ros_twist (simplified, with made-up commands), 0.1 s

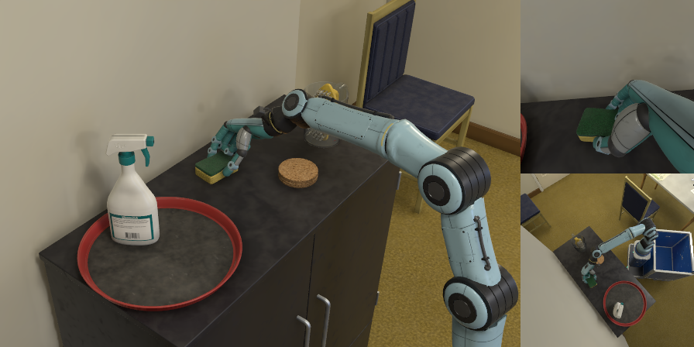R 792 507 26, -28 55 -79, 89 46 0, 35, tips 18 19 148, 18 91 149, 8 52 88, -12 48 79, -26 46 71. Camera -575 611 986, 80 -12 -59, -13 -99 2

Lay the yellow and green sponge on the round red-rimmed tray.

twist: {linear: {x: -0.004, y: 0.000, z: 0.029}, angular: {x: 0.00, y: 0.00, z: 0.00}}
gripper: {position: 0.018}
thumb: {thumb_x: -0.004, thumb_y: 0.029, thumb_z: -0.005}
index: {index_x: 0.001, index_y: -0.027, index_z: -0.005}
middle: {middle_x: 0.000, middle_y: 0.000, middle_z: -0.010}
ring: {ring_x: 0.000, ring_y: 0.000, ring_z: -0.010}
little: {little_x: 0.000, little_y: 0.000, little_z: -0.010}
